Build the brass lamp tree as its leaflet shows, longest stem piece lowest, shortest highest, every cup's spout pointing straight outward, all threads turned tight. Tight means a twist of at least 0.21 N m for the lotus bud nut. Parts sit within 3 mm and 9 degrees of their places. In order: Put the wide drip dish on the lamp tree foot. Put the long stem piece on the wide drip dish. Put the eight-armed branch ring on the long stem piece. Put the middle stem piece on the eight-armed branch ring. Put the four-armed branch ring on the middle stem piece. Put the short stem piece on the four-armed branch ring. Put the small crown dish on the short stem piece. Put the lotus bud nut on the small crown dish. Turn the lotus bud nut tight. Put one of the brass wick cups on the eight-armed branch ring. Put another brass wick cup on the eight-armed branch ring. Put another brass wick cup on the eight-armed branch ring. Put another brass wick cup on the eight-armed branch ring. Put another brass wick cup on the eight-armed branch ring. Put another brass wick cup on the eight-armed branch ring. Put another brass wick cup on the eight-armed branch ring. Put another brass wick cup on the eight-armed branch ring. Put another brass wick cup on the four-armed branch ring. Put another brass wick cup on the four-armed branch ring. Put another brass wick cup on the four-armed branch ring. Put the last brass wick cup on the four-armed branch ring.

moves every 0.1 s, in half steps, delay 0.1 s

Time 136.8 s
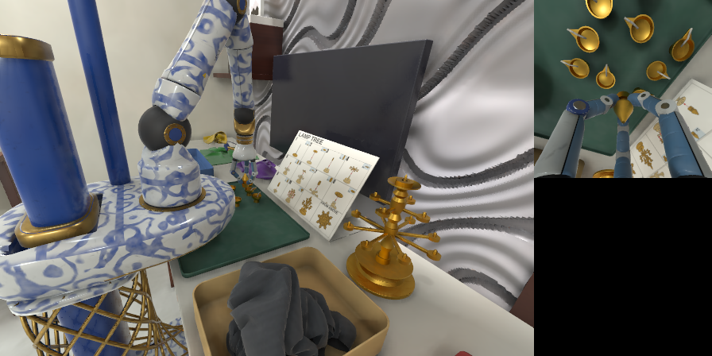C522 R485585457500600501586499550016t500485646i514508646m485509646e475454414

R585446424498448499500
R585448424498448499500
R585448424500448500500
R585448424498448499500
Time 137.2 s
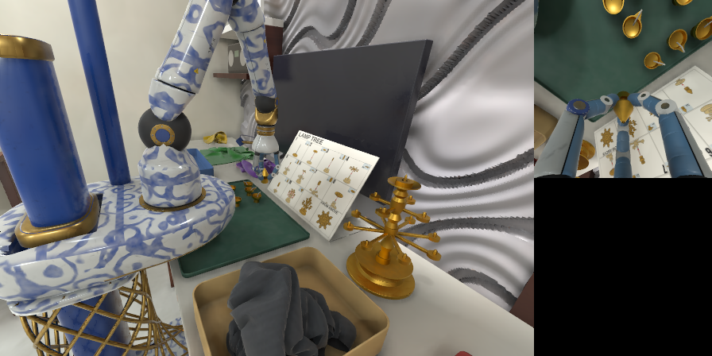C522 R504573441500600501560499580016t500485646i514508646m485509646e474449395

R585448424498448499500
R587448425498448499500
R586448423499448497500
R586448423499446497500
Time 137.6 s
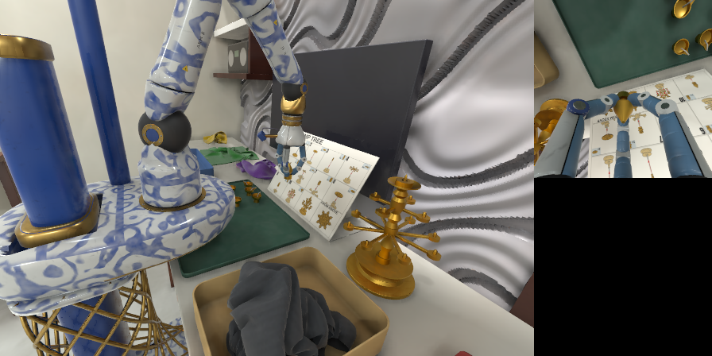C522 R522562424500600501524499597016t500485646i514508646m485509646e472448384

R585450424498446499500
R587450425498448499500
R585450424498448499500
R583450424498448499500
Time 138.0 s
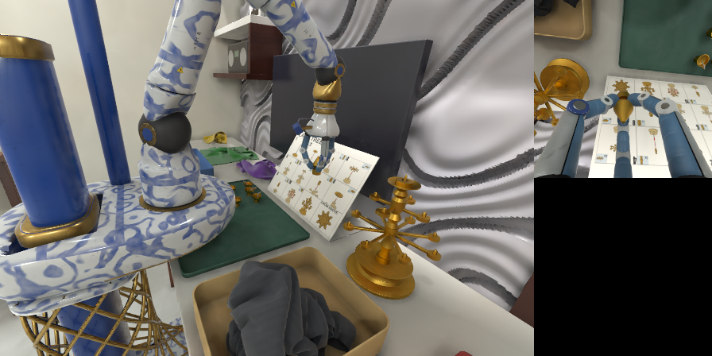C522 R541551408500600501484499599016t500485646i514508646m485509646e476450376

R585450424499448497500m517488489e537526452
R586452423499448497500
R586452423498448499500
R585454424498448499500
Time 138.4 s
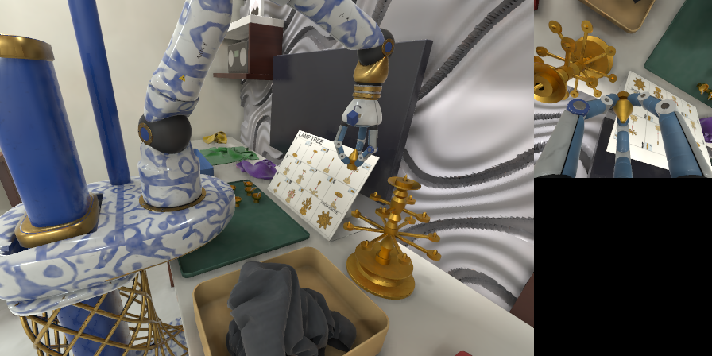C522 R560539391499600501447499584016t500485646i514508646m485508646e486457366

R581462429499452497500
R571468436499456497500
R552478452498468499500
R534490471498480499500
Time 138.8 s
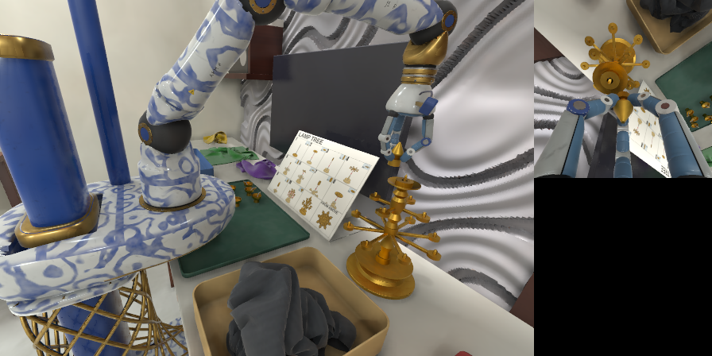C522 R576532377499600501423499563016t500485646i514508646m485508646e496467361

R516496487499490497500
R505498498
hold
hold
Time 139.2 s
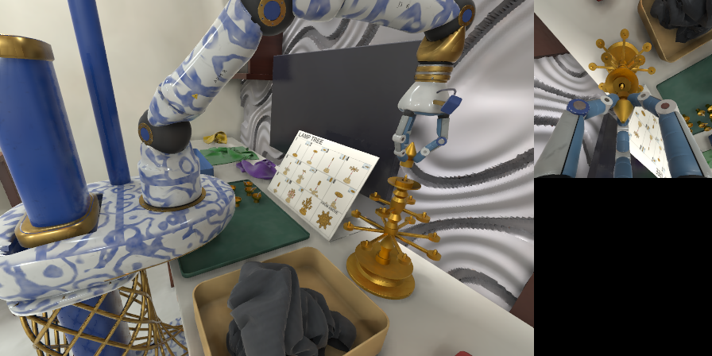C522 R578532375500600501420499560016t500485646i514508646m485508646e498469360

hold
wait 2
R500500500
R502504496
R500508494
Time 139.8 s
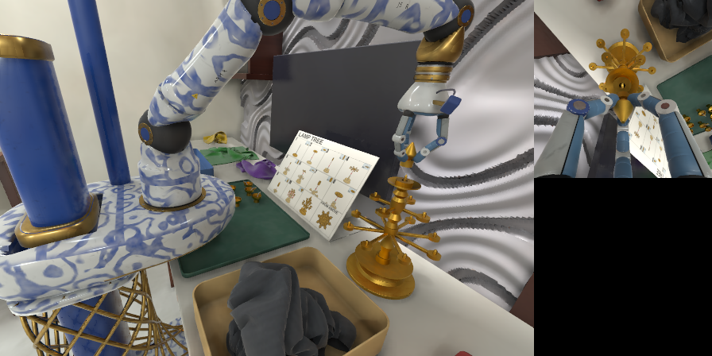C522 R578532375500600501420500560016t500485646i514508646m485508646e498469360

R500508496
R500508496
R500510496
R501510498
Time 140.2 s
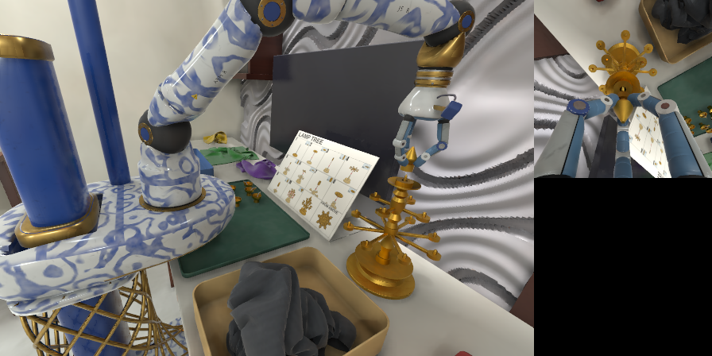C522 R578535374500600501420500560016t500485646i514508646m485508646e498469359

R500508500
R500508500
R499510497
R500498500
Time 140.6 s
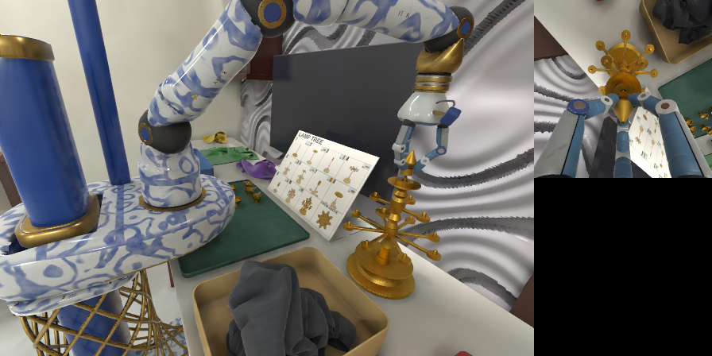C522 R578537374500600501420500560016t500485646i513508646m485508646e498470359

hold
R500496500
hold
hold
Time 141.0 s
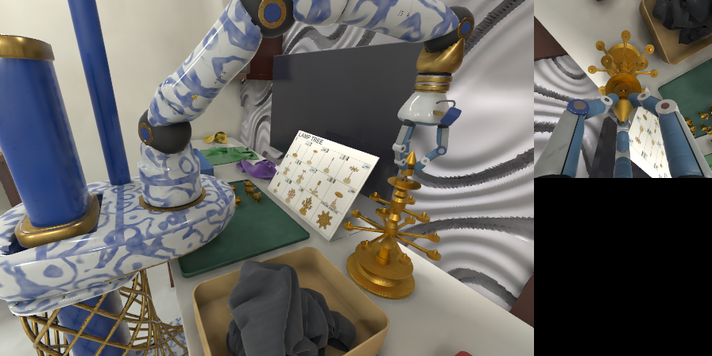C522 R578536373500600501420500560016t500485646i514508646m485508646e498470359

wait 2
R499498497498500499500
R500498496497500501500
R499498497
R498500499
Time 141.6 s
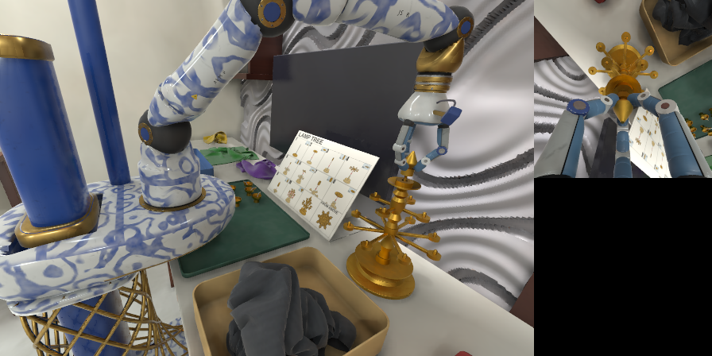C522 R578536373500600500420500560016t500485646i514508646m485508646e498470359

R498502499
R500506500
R500508500
R500508500
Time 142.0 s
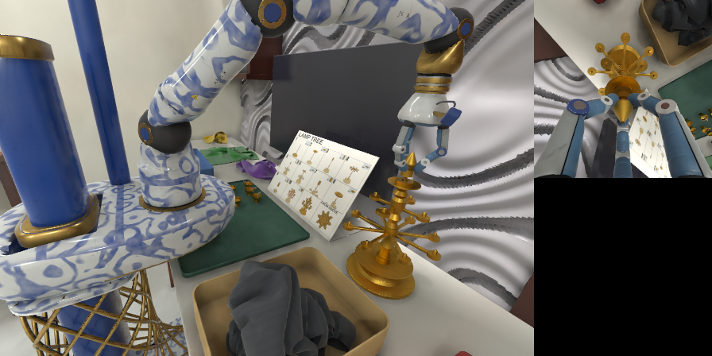C522 R578538373500600499420500560016t500485646i514508646m485508646e498470359

R498508499
R498510499
R500510500
R500498500
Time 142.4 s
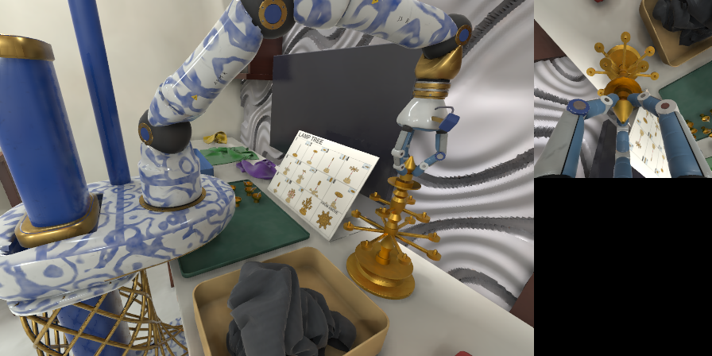C522 R578539373500600499420500560016t500485646i513508646m485508646e498470359

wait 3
Rt499513494m518490489
hold
hold
R499500497500502500500t499512494i485490491m517490490
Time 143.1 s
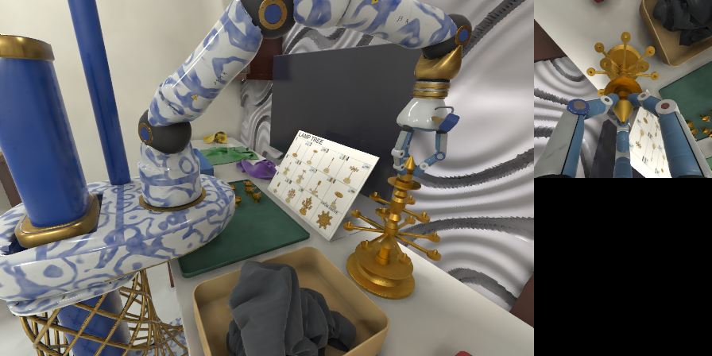C522 R578539373500600499420500560016t500485646i514508646m485508646e498470359

R499502497500510500500i486490491m516491490
R499502497500544500500t499511495i486491492m516491491
R499502497500584500500t499511495m515491491
R499502497500604500500
